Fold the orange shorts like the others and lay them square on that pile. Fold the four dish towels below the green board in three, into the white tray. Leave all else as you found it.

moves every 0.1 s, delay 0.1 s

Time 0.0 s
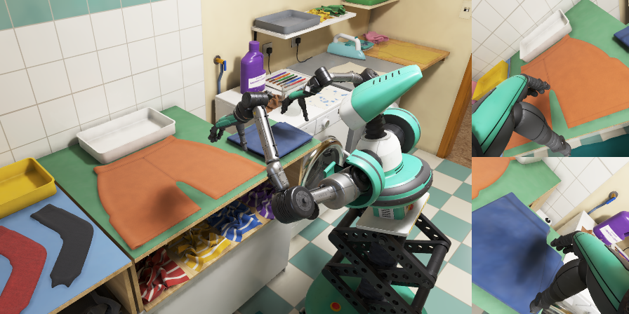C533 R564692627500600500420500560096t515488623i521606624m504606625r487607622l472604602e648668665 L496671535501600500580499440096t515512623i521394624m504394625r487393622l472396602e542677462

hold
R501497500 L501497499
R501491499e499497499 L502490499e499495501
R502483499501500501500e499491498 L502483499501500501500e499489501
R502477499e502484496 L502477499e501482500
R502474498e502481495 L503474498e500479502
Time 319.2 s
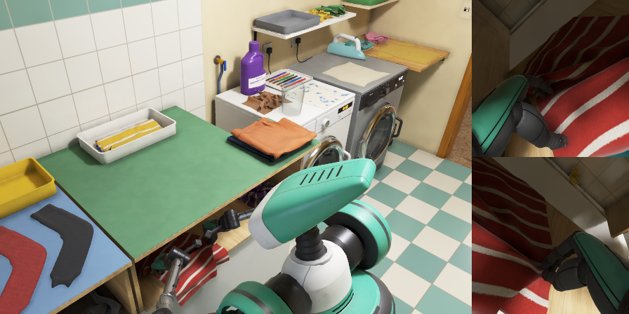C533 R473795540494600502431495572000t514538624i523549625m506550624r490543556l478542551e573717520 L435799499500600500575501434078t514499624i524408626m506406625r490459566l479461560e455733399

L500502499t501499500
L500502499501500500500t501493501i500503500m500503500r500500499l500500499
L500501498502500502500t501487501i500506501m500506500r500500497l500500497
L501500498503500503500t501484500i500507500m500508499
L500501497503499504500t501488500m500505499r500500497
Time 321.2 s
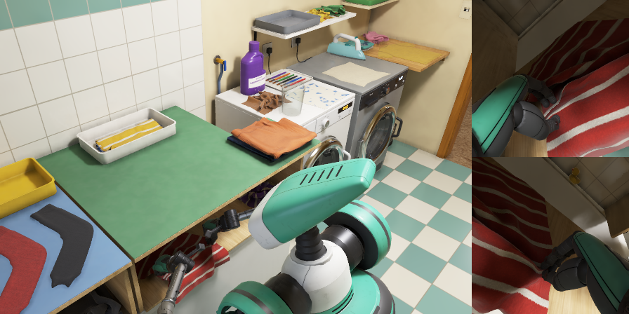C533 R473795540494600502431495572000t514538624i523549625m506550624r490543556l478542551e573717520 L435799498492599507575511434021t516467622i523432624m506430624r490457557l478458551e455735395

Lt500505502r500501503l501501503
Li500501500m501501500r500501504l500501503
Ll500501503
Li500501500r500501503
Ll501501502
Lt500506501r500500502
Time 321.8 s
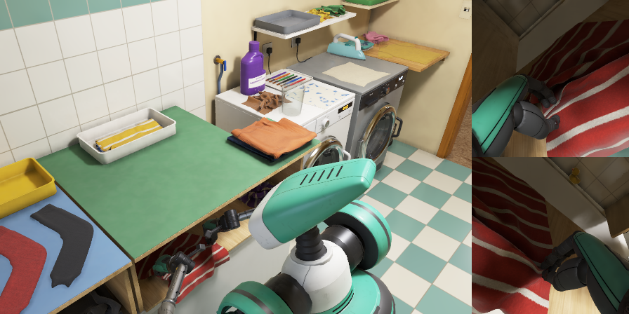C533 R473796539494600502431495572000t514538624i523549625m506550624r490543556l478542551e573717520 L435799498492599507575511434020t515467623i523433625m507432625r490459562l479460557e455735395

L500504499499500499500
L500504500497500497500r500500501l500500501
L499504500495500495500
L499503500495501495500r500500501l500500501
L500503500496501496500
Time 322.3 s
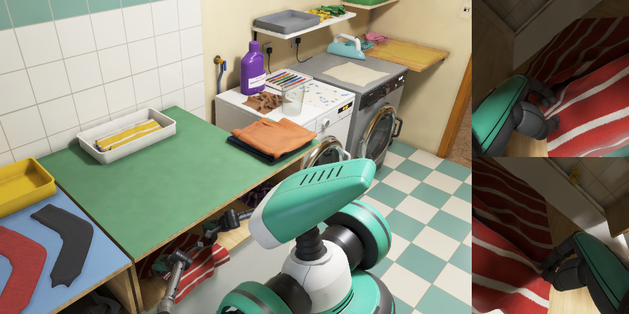C533 R473796540494600502431495572000t514538624i523549625m506550624r490543556l478542551e573717520 L435799498498600502575503434022t515469623i523433625m507432624r490459564l479461558e455733397

hold
hold
hold
Lt500504501i501498501m500498501
Lt500510501i501491501m500492501r500501501l500500501
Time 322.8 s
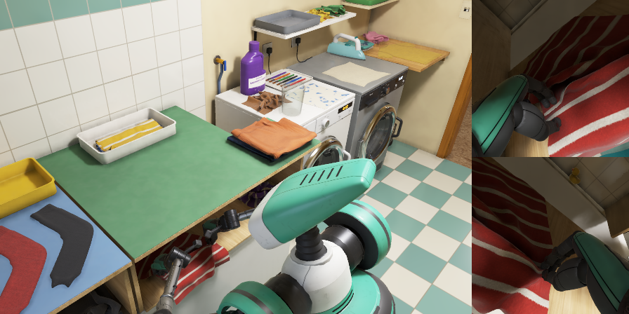C533 R473796540494600502431495572000t514538624i523549625m506550624r490543556l478542551e573717520 L435799498499600501575501434024t515472624i523433625m507432624r490459564l479461558e455733398

Lt500516501i500485501m500486501
Lt500516500i500484500m500486500r500500502l500500501
L500504499t500515500i500486499m499489500r500500501
Lt500514500i500490499m499493500
Lt500512500i500497500m499495500
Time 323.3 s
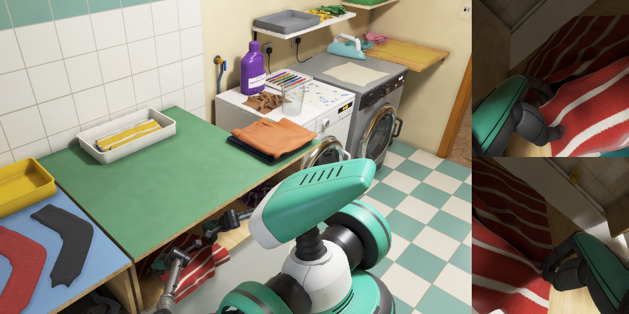C533 R473796540494600502431495572000t514538624i523549625m506550624r490543556l478542551e573717520 L435799498500600500575501433058t515488624i524415625m506416625r490460566l478461559e455733398

Li500501500m500497500
Li500503500
Lt501496500i500502500m501500500
Lt501485500i500505500m500505500r500500498l501500499
L500504499t501477498i499508500m500509499r500500497l501500497
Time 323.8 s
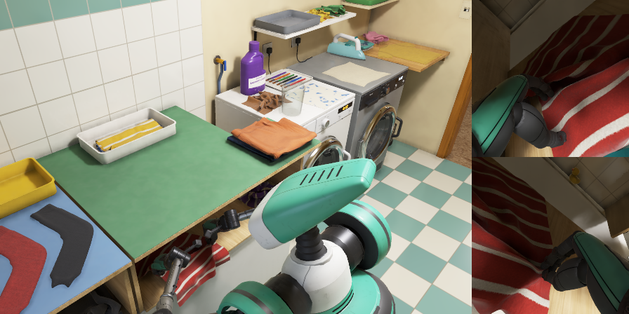C533 R473795540494600502431495572000t514538624i523549625m506550624r490543556l478542551e573717520 L435799498500600500575500433062t515493624i524417625m506415625r490460566l479461559e455733398

Lt501476498i499509500m500510499
Lt501483498i500507500m500508499r500500497
Lt501494499i500506499m500506500r500500497l501500498
Lt500501501i500505500l501500498
Lt500503501m500502501r500500497l500500498
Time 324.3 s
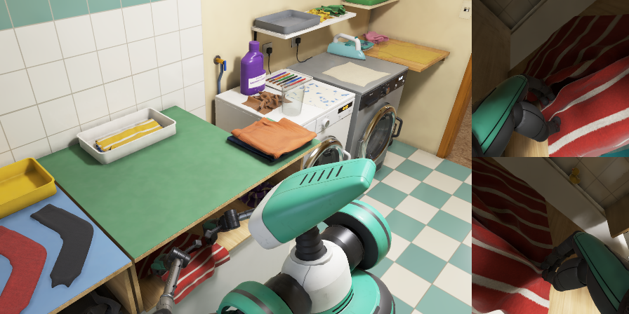C533 R473796540494600502431495572000t514538624i523549625m506550624r490543556l478542551e573717520 L435800498499600501575501433029t516471622i523426625m506427624r490460561l479461555e455733398

Lm500501501l500500498
Li500502500m500501501r499499498l500499499
Lt499503501r499498500l500499500
Lr500499501
Lt499503501r500500502l500500502
Lr500500503l500501502
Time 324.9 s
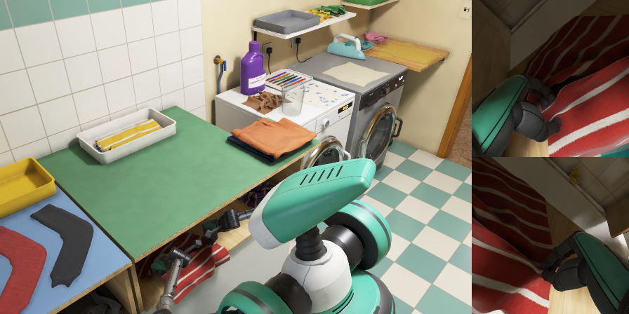C533 R473795540494600502431495572000t514538624i523549625m506550624r490543556l478542551e573717520 L435799498499600501575501433029t516472623i523428625m506429625r490459560l479460554e455733398

Ll500501502
Lt500504501r500500502l501501502
Li501501500r500500502
Lt499505501i501499500m500499500
Lt499511502i501494501m500493501r500500502l500500502
Lt499518501i500488500m500488500r500500502
Lt500519501i500487500m500487501l500500502
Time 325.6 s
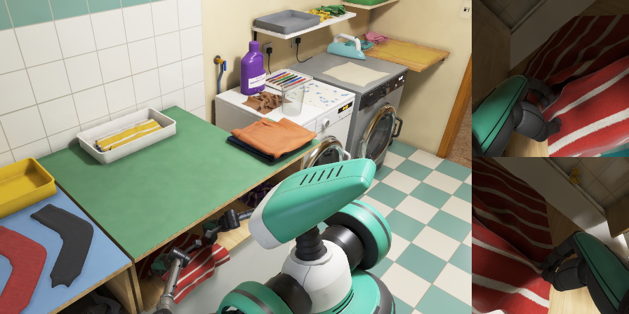C533 R473795540494600502431495572000t514538624i523549625m506550624r490543556l478542551e573717520 L435799498499600501575501433034t515475624i524425626m506426625r490459564l479461558e455733398

Lt500519500m500489500
Lt500515500m500492500
L501504499t500512499r500501501
Lt500508499m500496500
hold
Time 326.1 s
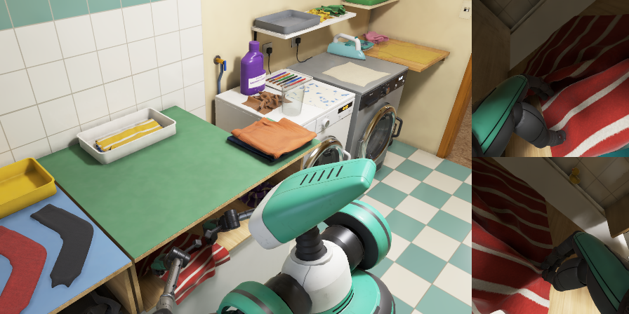C533 R473796539494600502431495572000t514538624i523549625m506550624r490543556l478542551e573717520 L435799498500600500575500433067t515495624i524414625m506413625r490460566l479461559e455733398

Lt501495500i500503500m500501500r500500499
Lt501485501i499507500m500506500r500500497l500500498
Lt501477500i499510500m500510500
Lt501478499i499509500r500500497l501500497
Li500507499m500508499r500500497
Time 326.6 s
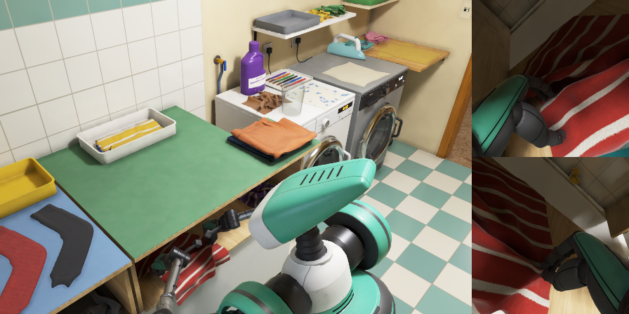C533 R473795539494600502431495572000t514538624i523549625m506550624r490543556l478542551e573717520 L435799498500600500575500433049t515484624i523422625m506420625r490460564l479461558e455733398

Li500506499m500506499r500500497l501499497
Lt500498500m500505500r500500497
Lt500501501r500500497l500500498
Lt500502501i500501501r500499498l500500498
Li500501501m500501501l500499499
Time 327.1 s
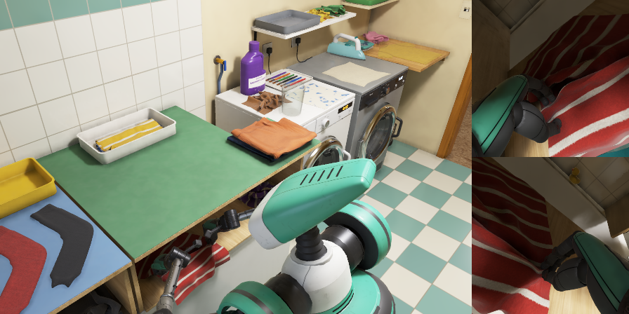C533 R473795540494600502431495572000t514538624i523549625m506550624r490543556l478542551e573717520 L435800498500600500575500433031t515474623i523429624m506427624r490460560l479460554e455733398

Lr499498500l500499500
Li501501500r499499501l500500501
L501504499499499500500i501501500m500501500r500500502l500501502
Lr500500503l500501502
Lt500502501l501501502
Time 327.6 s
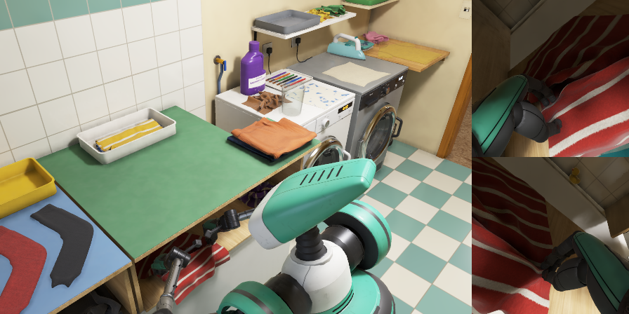C533 R473795540494600502431495572000t514538624i523549625m506550624r490543556l478542551e573717520 L435799498499600500575500434030t515474624i524430625m506428625r490459560l478460555e455733398

Lr500500502l501500502
Lr500500502
L501505499i500501500
Ll500500501
hold
Lt500497500i499503500m500503500
L501504499t501490498i499507499m500506499r500500499l500500499
Lt501483495i499510497m500510497r500500497l500500498
